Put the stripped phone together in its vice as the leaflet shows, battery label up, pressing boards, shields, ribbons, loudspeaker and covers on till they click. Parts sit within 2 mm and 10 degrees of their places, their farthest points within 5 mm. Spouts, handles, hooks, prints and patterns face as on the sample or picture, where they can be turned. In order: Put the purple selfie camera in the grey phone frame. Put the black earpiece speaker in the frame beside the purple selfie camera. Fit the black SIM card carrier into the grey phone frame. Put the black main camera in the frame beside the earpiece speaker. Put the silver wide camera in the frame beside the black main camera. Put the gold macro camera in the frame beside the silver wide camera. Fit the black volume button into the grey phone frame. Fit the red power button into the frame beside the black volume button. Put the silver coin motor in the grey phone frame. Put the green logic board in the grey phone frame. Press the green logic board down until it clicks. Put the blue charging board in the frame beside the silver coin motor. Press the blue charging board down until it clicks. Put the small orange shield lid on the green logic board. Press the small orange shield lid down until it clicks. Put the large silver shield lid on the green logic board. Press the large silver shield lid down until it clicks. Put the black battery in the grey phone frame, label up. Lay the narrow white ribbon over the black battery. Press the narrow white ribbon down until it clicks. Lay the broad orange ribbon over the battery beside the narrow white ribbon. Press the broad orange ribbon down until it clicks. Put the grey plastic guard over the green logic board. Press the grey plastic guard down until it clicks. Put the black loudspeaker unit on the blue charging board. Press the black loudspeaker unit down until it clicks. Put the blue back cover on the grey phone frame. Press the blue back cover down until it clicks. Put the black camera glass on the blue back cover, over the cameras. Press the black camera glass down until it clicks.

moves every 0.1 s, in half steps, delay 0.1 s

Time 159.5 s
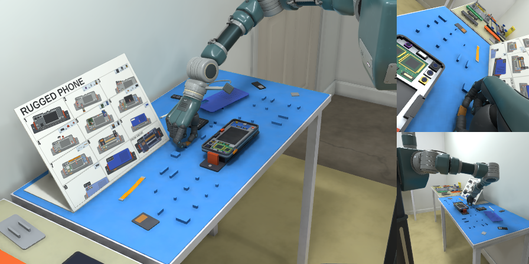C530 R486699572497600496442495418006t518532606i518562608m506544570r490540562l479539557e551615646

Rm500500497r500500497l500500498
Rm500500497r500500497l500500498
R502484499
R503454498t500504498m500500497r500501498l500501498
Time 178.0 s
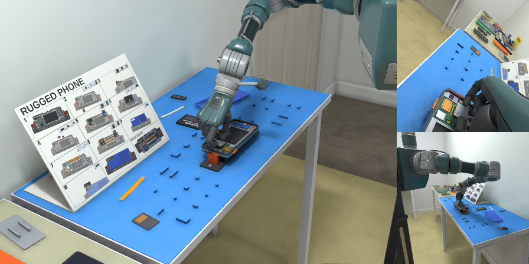C530 R509689555498600497443497418010t518530606i518564607m506545563r490542556l478542551e553614648

hold
hold
R502502496500498500500
R502504496500496500500
R502506499
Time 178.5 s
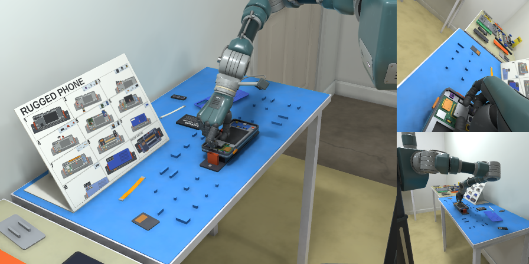C530 R509689555498600497444497417010t518530606i518564607m506545563r490542556l478542551e553614648

R502508499
R502508499
Re496494498
hold
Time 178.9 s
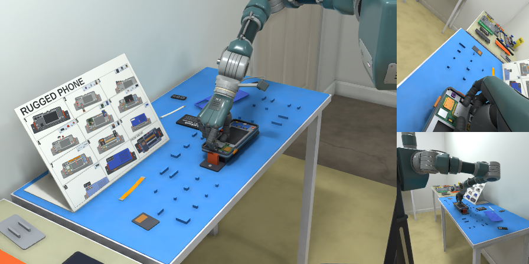C530 R509691555498600497445497417010t518530606i518564607m506545563r490542556l478542551e553614648

hold
R503502498t499503498i501495499r500501499
hold
hold
